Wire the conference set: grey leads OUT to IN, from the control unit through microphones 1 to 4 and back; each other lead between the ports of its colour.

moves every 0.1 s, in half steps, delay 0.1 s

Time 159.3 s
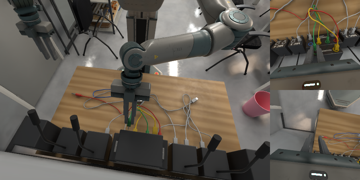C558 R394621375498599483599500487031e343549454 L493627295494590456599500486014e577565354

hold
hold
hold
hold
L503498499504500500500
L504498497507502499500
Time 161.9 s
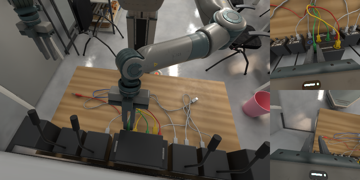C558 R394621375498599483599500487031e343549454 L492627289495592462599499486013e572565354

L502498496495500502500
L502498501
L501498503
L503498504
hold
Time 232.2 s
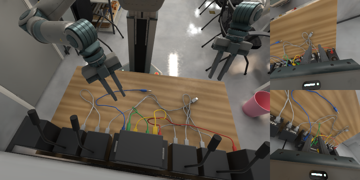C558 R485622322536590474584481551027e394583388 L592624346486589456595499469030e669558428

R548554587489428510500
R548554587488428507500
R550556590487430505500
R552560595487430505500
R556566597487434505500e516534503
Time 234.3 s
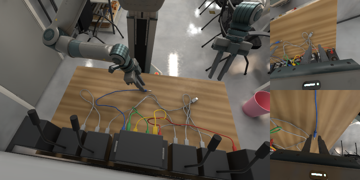C558 R511663356542591495511500599027e405606392 L592624346486589456595499469030e669559427

hold
R501504503
R499500502500500500473
hold
hold
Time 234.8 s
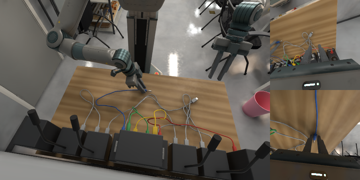C558 R512667356542591495511500599014e406607393 L592624346486589456595499469030e669559427

hold
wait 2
R483482503
R464462505
R438436506
R417422503501502498500
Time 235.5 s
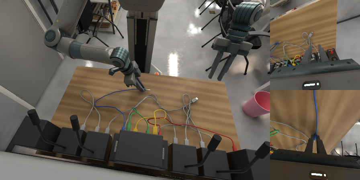C558 R508662357542591495511500599014e401604393 L592624346486589456595499469030e669559427

R397424489501510498500
R383434476501520498500
R377450462500534500500
R374460454500544500500e417462549
R371472450500556500500
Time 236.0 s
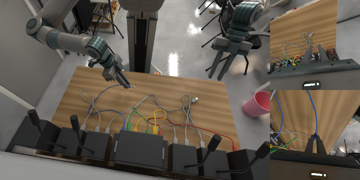C558 R481648350541590486532500595014e382595402 L592624346486589456595499469030e669559428

R367482448500562500500
R365490449500568500500
R364496447498572499500
R364498447498574499500
R364500447498576499500
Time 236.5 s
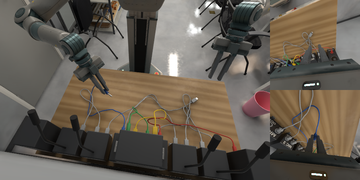C558 R455646339531590469571500571014e369592414 L592624346486589456595499469030e669558428

R364500447498576499500
R364498447498576499500
R364498447497574501500
R364496447497572501500e488490512
R364496447499566502500
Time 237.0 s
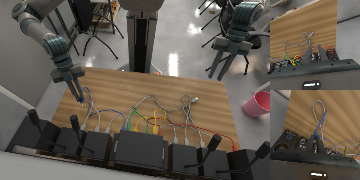C558 R423646326508589456599499517014e363591421 L592624346486589456595499469030e669558428

R366500446499560502500
R386524442499548502500
R412550438497538501500
R448564447497524501500
R473558459
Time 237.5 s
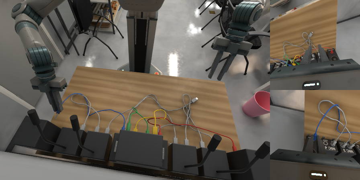C558 R403653315495590456599499487014e365593419 L592624346486589456595499469030e669558428

R493536477
R500518491
hold
hold
hold
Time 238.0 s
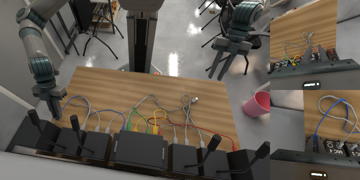C558 R402658311494589455599500486014e367595418 L592624346486589456595499469030e669558428

hold
hold
hold
R502496501
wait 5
R498498499502500501500
R500496496
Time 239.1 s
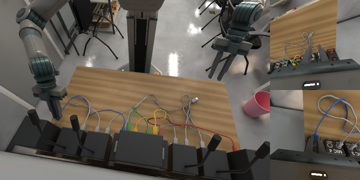C558 R402658311494589455599500486014e368595417 L592624346486589456595499469030e669558428

R499496493
R498498490
R498498490
R497498488
R497498488
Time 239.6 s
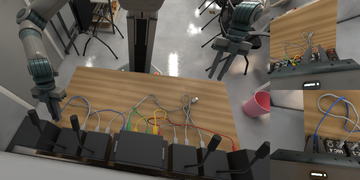C558 R402658309494590456599500486014e369595415 L592624346486589456595499469030e669558428

R498498486
R497498488
R497498488
R496498485
R497498483
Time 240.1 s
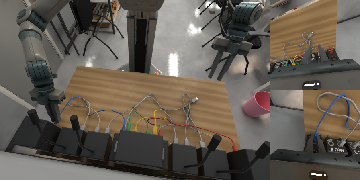C558 R402658307494590457599500486014e371595413 L592624346486589456595499469030e669558428

R496498480
R495498482
R496498480
R495498478
R494498475
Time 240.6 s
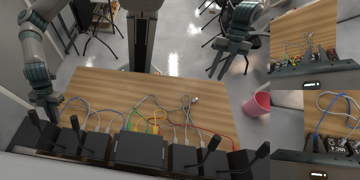C558 R402657305494591458599500486014e373594411 L592624347486589456595499469030e669559427

R494498471
R494500471
R495500473
R494500475
R494500471
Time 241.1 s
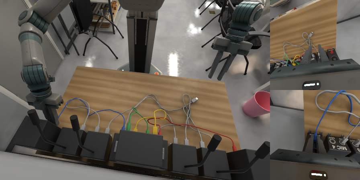C558 R401657302494591458599500486014e374594409 L592624347486589456595499469030e669559427

R493500468
R493498463
R493498463e508494488
R498502499500500500500
hold
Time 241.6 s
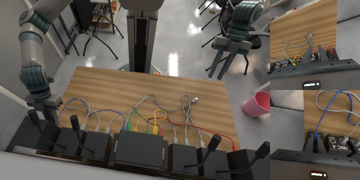C558 R401657301494591460599500486014e376593407 L592624347486589456595499469030e669559427

hold
hold
hold
hold
R500502500
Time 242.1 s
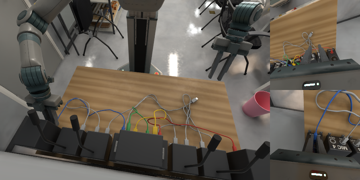C558 R401657301494592460599500486014e375593408 L592624346486589456595499469030e669559427

R500502504
R501502507
hold
hold
hold
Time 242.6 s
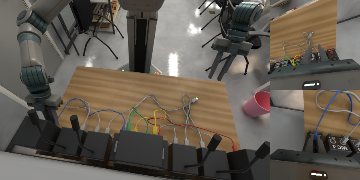C558 R401658301494591460599501486014e374593408 L592624346486589456595499469030e669559428

R498496504500500500500
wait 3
R499498502
hold
hold
R498498504
R498498504500500500511
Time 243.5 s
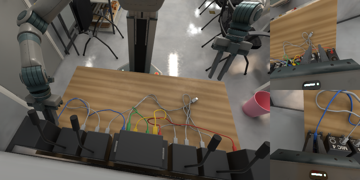C558 R401657301494591460599501486014e374593408 L592624346486589456595499469030e669558428

hold
hold
hold
R499494506500500500505
R503482521
R507464541
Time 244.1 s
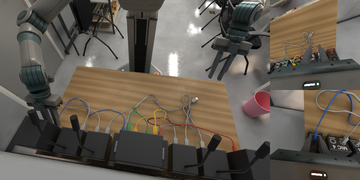C558 R401657302494591460599501486030e374593409 L592624346486589456595499469030e669558428

R515440562
R530426572
R562430569501498498500
R595446556501492498500
R620464541501480498500
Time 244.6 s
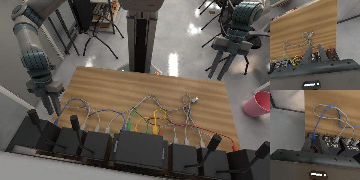C558 R410644315494591459599500487030e368590414 L592624347486589456595499469030e669558428

R633474532500468500500e527498466
R637478527500456500500
R639480528500448500500
R638480530500440500500
R638480530500434500500
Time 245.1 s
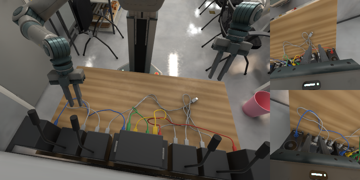C558 R436640321505591459599501514030e374590407 L592624346486589456595499469030e669558428

R639480528501430498500
R637480527501428498500
R636482527501426498500
R631480527498424499500e553488450
R629482528499424497500
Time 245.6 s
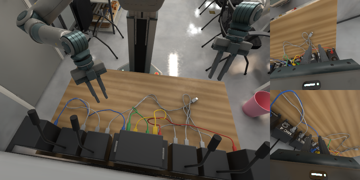C558 R469635327527591469575501566030e384589397 L592624346486589456595499469030e669559428

R626482529499426497500
R624480528501426498500
R627480527500426500500
R629480526500424500500
R630480528498426499500
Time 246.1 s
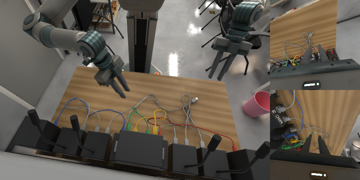C558 R497632332539591488528500596030e400586385 L592624346486589456595499469030e669559428

R630480528499428497500
R630480528499430497500
R630482528501434498500
R630480528500438500500
R629480528498444499500e640470467
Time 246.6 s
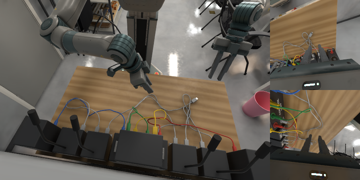C558 R523629337541591508481500598030e426583375 L592624346486589456595499469030e669559427

R629480528498450499500
R627480527498458499500
R625480526498466499500
R611484524498478499500
R588486520
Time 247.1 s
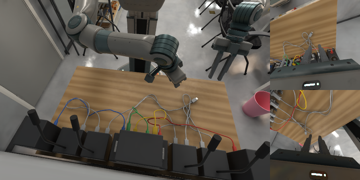C558 R551625342536591521449500586030e456577372 L592624346486589456595499469030e669559427

R551490513
R523494508
hold
R499498502
hold
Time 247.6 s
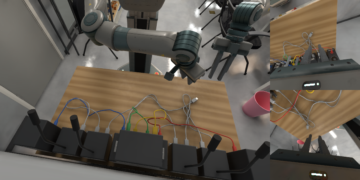C558 R560624344536591522447501585030e463576372 L592624346486589456595499469030e669559427

B500501500
B500509500
B501523500
B501537500
B501544501
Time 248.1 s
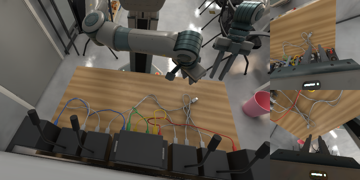C558 R566623343537590522447501585030e471576371 L599624345487589456595499469030e677558426

B501544501
B501536501
B501522500
hold
hold
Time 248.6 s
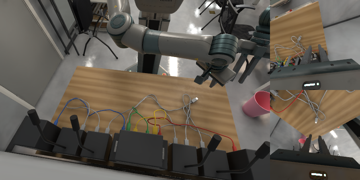C558 R585624340535591522447500585030e485576368 L617625343486589456595500469030e692559423

hold
hold
hold
hold
hold
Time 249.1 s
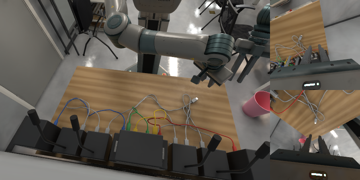C558 R583624341536591522447501585030e486576368 L615624343486589456595499469030e691559424

hold
hold
hold
hold
hold
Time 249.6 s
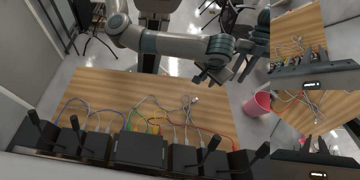C558 R582623340536591522447501585030e485576368 L615624343486589456595499469030e691559424

R496514500
R492534498
R489564495
R488582492
R488596492
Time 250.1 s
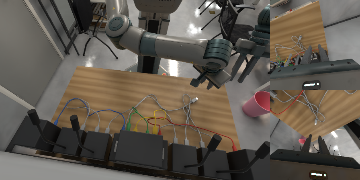C558 R582631340536591522447501585030e485581369 L615624343486589456595499469030e691559424

R488600492500502500500
R489590495
R489572495
R493540497
R496518500500500500500
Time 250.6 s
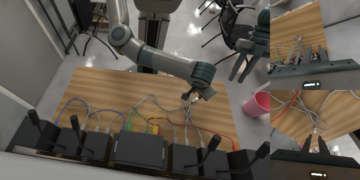C558 R580650338536591522448500585030e485590372 L615624343486589456595499469030e691559424

hold
hold
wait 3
R496496503
hold
hold
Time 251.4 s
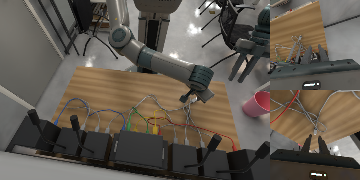C558 R579651337536591522447500585030e485591372 L615624343486589456595499469030e691559424

hold
R514500513500498500500
R531506524e529498505
R541528530500496500500
R536552526
R521562517
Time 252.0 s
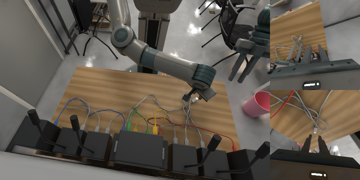C558 R584654341536591523446500584030e490592374 L615624343486589456595499469030e691559424

R509558509
R499546502
R495536502
R488520497
R480508491
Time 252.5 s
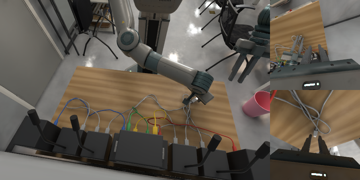C558 R586666342535591523446500584030e493597376 L615624343486589456595499469030e691559424

R476500486
R474498485
R482498491
R488498497
hold
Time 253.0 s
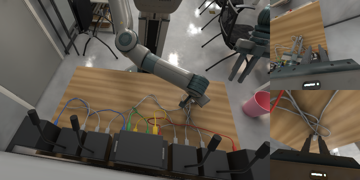C558 R582666339536591523446500584030e491597376 L615624343486589456595499469030e691559424

R496498503500500500470
hold
hold
hold
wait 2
R505488522
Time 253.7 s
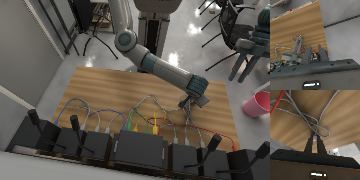C558 R582666339536591523446500584017e491597376 L615624343486589456595499469030e691559424

R509478546
R507464579e461504495
R493454599
R462448604
R431448598
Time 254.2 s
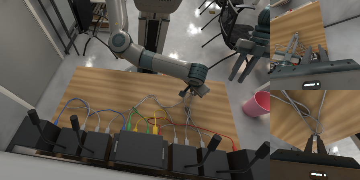C558 R582659354535591522446501584017e480598375 L615624343486589456595499469030e691559424

R407450589503504499500
R396452579503510499500
R388454564502518501500
R382454548502526501500
R375456529502534501500e365488524
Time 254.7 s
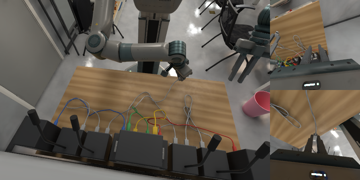C558 R560649369538591518454501589017e453600377 L615624343486589456595499469030e691559424

R372456519503538499500
R368458512503542499500
R367458510502546501500
R368458508502550501500
R369458506502552501500
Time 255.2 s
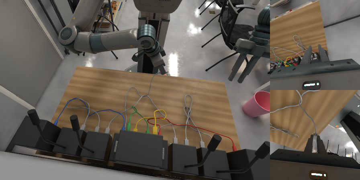C558 R533640372542590506485501599017e423597386 L615624343486589456595499469030e691558424

R369460502502554501500
R367464492500556500500
R365470482500558500500
R364474475500560500500
R364474469500562500500
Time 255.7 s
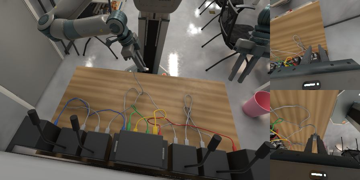C558 R504633370541590488527500596017e397591403 L615624343486589456595499469030e691558424

R364476469500562500500
R364476469500564500500
R362476468500564500500
R362476465500564500500
R363480462500564500500
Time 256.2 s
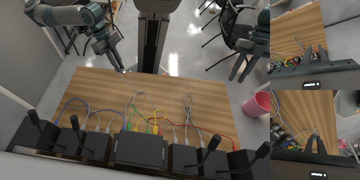C558 R475628362532590471568500573017e380585422 L615624343486589456595499469030e691558424

R374492444500564500500
R384508427499562502500
R399526410499560502500
R410536400499558502500e513514482
R417542394499554502500e523518466
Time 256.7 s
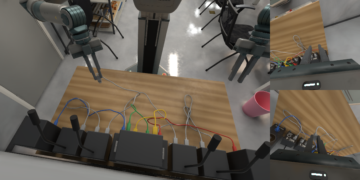C558 R450630346516590460594499535017e377583429 L615624343486589456595499469030e691558424

R420544393499552502500
R423544392499548502500
R424544395497544501500
R426546394497540501500
R428550395497536501500
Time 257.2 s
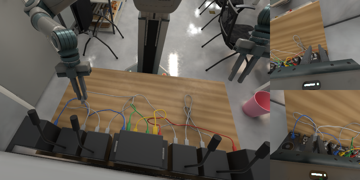C558 R432641321500590457600499498017e383588420 L615624343486589456595499469030e691558424

R440562403499528502500
R454574414499518502500
R474574434497510501500e540528462
R488562455497504501500
R497538474
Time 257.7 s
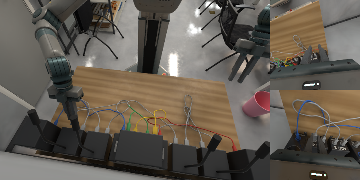C558 R424656305494590457599499486017e391594412 L615624343486589456595499469030e691558424

hold
hold
hold
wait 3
R502498501
hold
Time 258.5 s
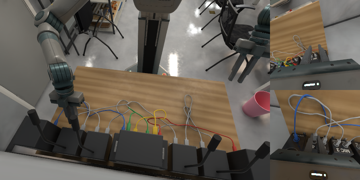C558 R424657304494590457599500486017e392595411 L615624343486589456595499469030e691558424

hold
hold
hold
R497500501502500501500
R496500500504500500500
R497500496
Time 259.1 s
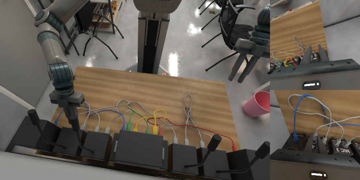C558 R424657304494591458599500486017e393595410 L615624343486589456595499469030e691558424

R496498494
R498498490
R497498488
R499498488
R497498488
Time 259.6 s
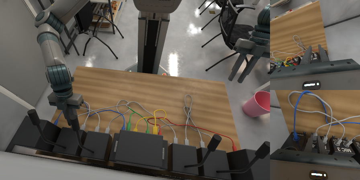C558 R424657302495591460599500486017e394594408 L615624343486589456595499469030e691558424

R496500485
R496500480
R496500480
R495500478
R494500475
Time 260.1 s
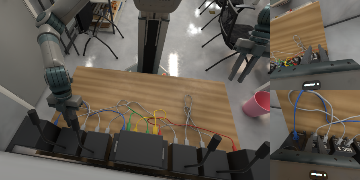C558 R424657301495592461599500486017e396594406 L615624343486589456595499469030e691558424

R494500471
R493500468
R493500468
R498502499496500500500
hold
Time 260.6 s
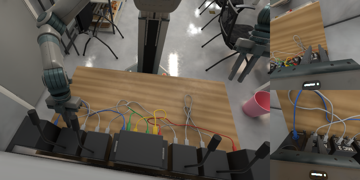C558 R424657299495592462599500486017e398594404 L615624343486589456595499469030e691559424

hold
hold
R499500497
hold
R499500497495498502500
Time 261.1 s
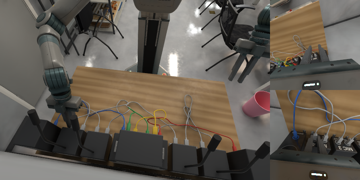C558 R424657299495592461599500486017e396594405 L615624343486589456595499469030e691558424

R500500500
R501500503
hold
R500498504
hold
